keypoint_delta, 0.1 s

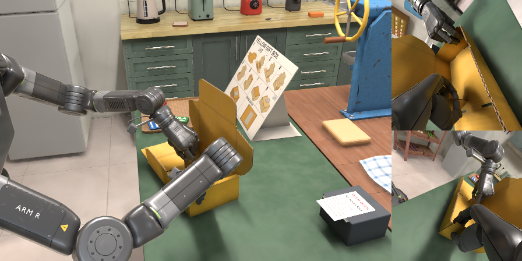R -14 635 763, -1 100 4, -39 -4 92, 4, tips 16 40 122, 23 57 124, 6 59 123, -10 44 56, -22 42 51. L -47 653 971, 22 96 20, -69 1 72, 0, tips 16 -38 106, 19 -53 107, 7 -45 62, -10 -43 55, -22 -42 51. Base. Camera 688, -1 49 87, 100 3 0

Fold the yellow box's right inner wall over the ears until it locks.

R495516514506496477510501469t499513495i499494498m500497499r500499499l500500500 L500501500497499502503499496t503488493i502509494m500501501r500500500l501500500 B500500500
